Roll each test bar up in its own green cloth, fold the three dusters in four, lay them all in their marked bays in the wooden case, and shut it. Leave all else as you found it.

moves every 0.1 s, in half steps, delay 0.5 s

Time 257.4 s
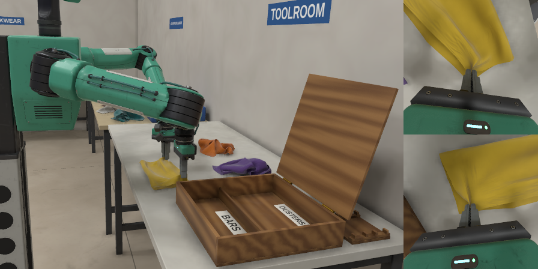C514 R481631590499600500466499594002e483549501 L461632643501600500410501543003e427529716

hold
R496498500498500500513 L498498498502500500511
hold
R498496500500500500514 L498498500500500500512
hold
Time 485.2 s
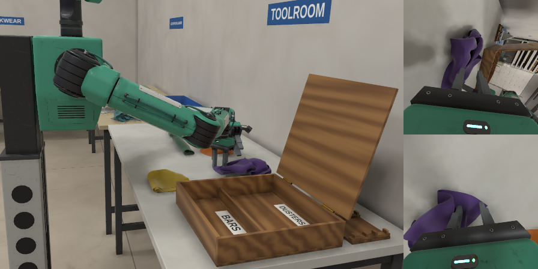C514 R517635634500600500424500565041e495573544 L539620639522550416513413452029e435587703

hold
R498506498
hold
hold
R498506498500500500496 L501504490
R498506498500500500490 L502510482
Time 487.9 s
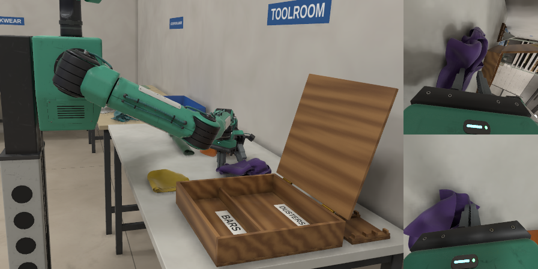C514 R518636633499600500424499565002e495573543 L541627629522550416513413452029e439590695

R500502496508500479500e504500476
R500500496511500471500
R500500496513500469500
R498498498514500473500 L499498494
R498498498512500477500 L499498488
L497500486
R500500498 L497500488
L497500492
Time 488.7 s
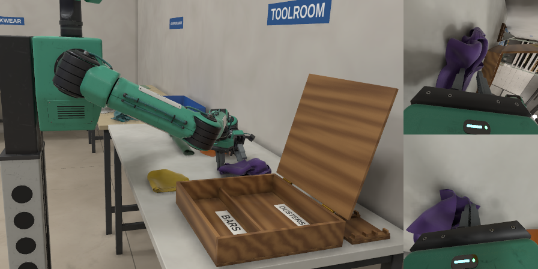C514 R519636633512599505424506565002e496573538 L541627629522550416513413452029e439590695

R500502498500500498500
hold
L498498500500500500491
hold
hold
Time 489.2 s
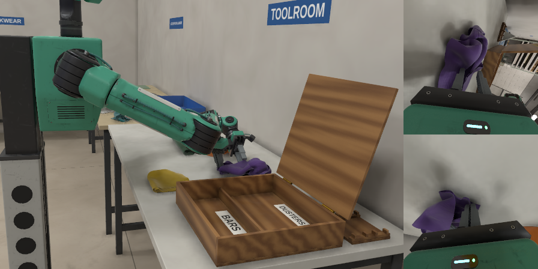C514 R518635633527595513426512566002e496575533 L541628627522550416513413452029e439590694

hold
L498498498500500500492
Le508492499
hold
hold
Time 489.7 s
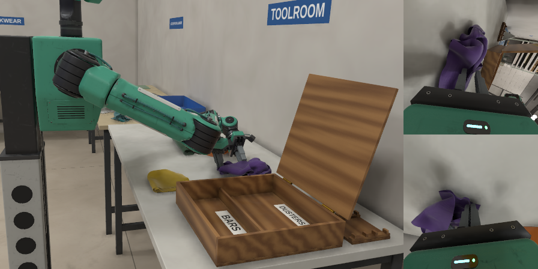C514 R518635633528595513426513566002e496574533 L541628626522550416513413452020e439591694

L498498498
L498498498500500500495
hold
L498498500500500500503
hold
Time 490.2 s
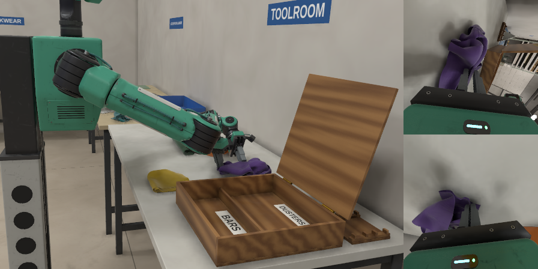C514 R518635633528595513426513566002e496574533 L541628626522550416513413452012e439590695

L498498498500500500495
hold
hold
hold
hold
hold
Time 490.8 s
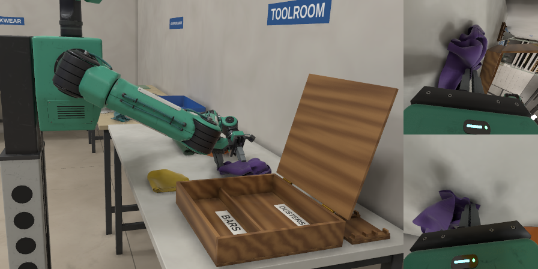C514 R518635633528595513426513566002e496574533 L541628627522550416513413452006e439590695

R496488498498492500500 L500484504508500501500
R492472501494482499500 L501470508516500505500
R488458501492474497500 L503458512523498506500
R484450501492470497500 L501452514525498508500
R484444501490468499500e516458505 L501446516527498508500
R484444501490466499500e517454507 L503446514529500509500
R486448501490468499500 L503450516527500510500
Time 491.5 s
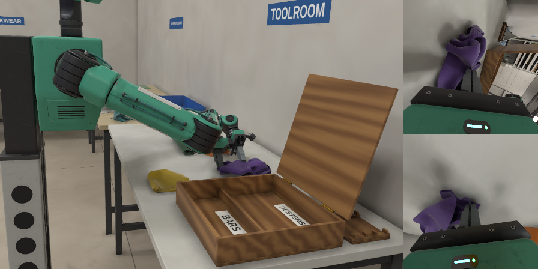C514 R518634632527595513423514562002e496574533 L542626627521553418514415449002e440589695

R488454501490470499500 L501452514525498508500
R488460501492476499500 L499460512521498506500
R488468501494482499500 L499468508516500505500
R494482501496490498500 L500482504508500503500
hold
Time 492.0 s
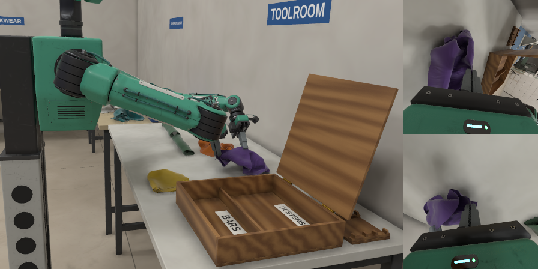C514 R515620633526596513409520536002e500564533 L543613631517572433520431430002e445575701

hold
hold
hold
hold
hold
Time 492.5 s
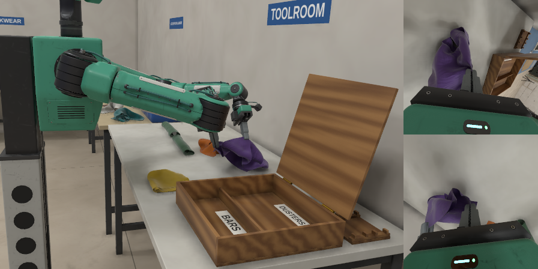C514 R513613634525596511405523520002e502558534 L544605634514582444524443422002e450565701

R498498498
hold
hold
hold
L498498498502500500509
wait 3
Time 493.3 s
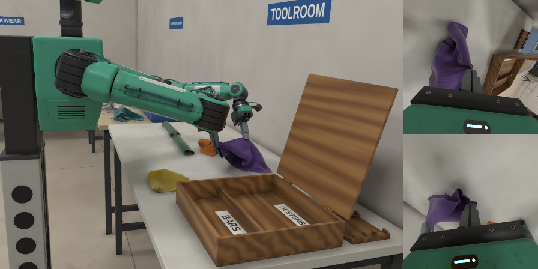C514 R513613633525596511405522520002e502558534 L544605634514582444524442422002e450565701

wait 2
R492500499500496500500 L490494503503502508500
R486500499500494500500 L484490505506504518500
R482500500500494498500 L483486508508508523500
R480500502498492498500 L479486508510508527500
R480502502498492500500 L477484510511508531500
R478500502498492500500 L477482510511508531500
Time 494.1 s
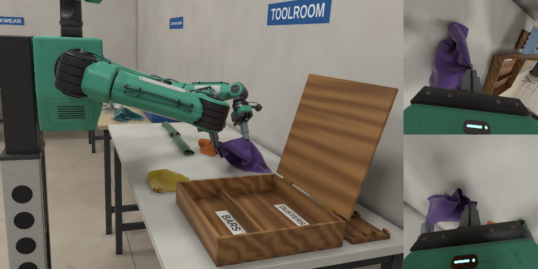C514 R513613633525596511405523520002e502558534 L544606634514582445524443421003e450565701

R478502500498490498500 L477480510511510529500e530464457
R476502498498490498500 L477478510510508525500e527464463
R476504498498490498500 L479476510512506519500
R476508498496490498500 L481476508515506515500
R474512498496490498500 L483474508515506513500
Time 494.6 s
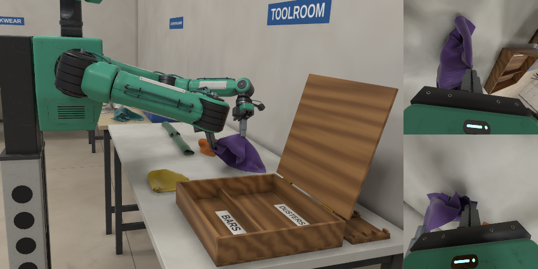C514 R509614634525596512404523514002e502558535 L539603636492587451531455416003e456559695

R472514499496488500500 L483470508515504513500
R470518497498488500500 L483468508515504513500
R468520497498488500500 L485466507515504511500
R470520497496488498500 L485464507513504509500
R474518498496488498500 L484468505511504509500
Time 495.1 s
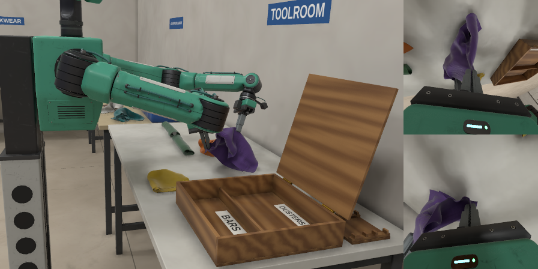C514 R503615634525596511403525504002e501559535 L534597639471587461533471410003e461551689

R476516498498490498500 L484472505511504509500
R478514498498492498500 L486474505509504509500e506472481
R482512498498492500500 L488478503507502507500e507470485
R484510497498494500500 L490482503506502503500e507478487
Le505490490
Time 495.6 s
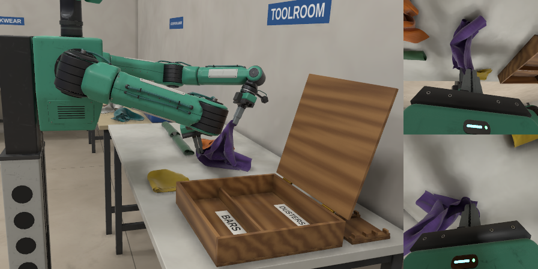C514 R496620633525596511404526493002e501561536 L531589641460588474531487406002e463544685

L496494500
hold
R498500500
hold
hold
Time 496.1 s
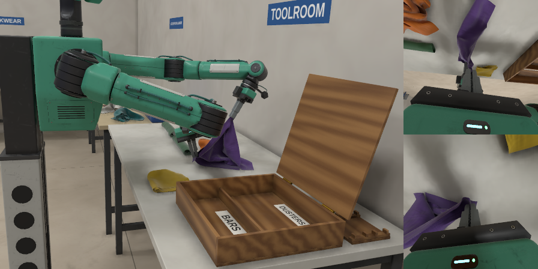C514 R491624633525596511405526485002e500563537 L528584642453587482529496405002e465538683

hold
hold
hold
hold
hold
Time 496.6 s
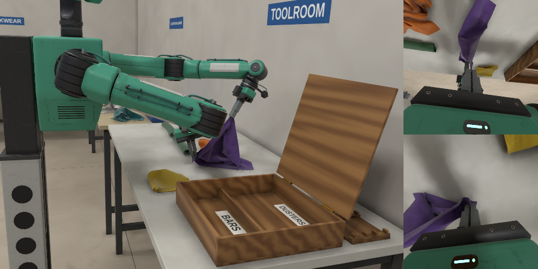C514 R491624633525596511405526485002e500563537 L528583642453587483529496404002e465538683

R498484502498492500500 L502490504502500498490
R499470506496486500500e507472507 L505482508503500494500e506480497
R499458510496482500500 L507476511503500492500e502466500
R499452512494478501500 L509474513505498490500
R499446512492474499500 L511470515505498490500
R499442514492474499500 L511468515505500488500
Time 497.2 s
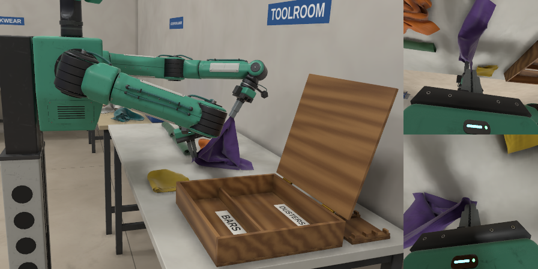C514 R491624633525596511405526485002e500563537 L528583642453587483529496404002e465538683

R499440514492474501500 L512470517505500488500
R499438514492472501500 L512470517505498490500
R501438512492472499500 L514468517505498490500
R499440512494472499500 L514470517505500490500
R499440512494472501500 L514470519505500490500
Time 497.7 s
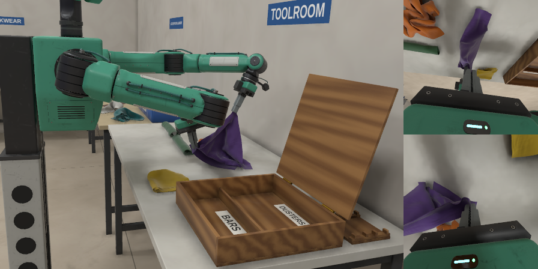C514 R491614635523597511409525467002e502554540 L531577646460591486530498405002e464531685

R499436512494470501500 L516470519505498490500
R499432514492468499500 L518468520503498490500
R499430514492466499500e499452516 L518466522503500492500
R499428514492466499500e497450516 L518466524503500492500e504488482
R499428514494466499500 L520468524503498492500e502480480
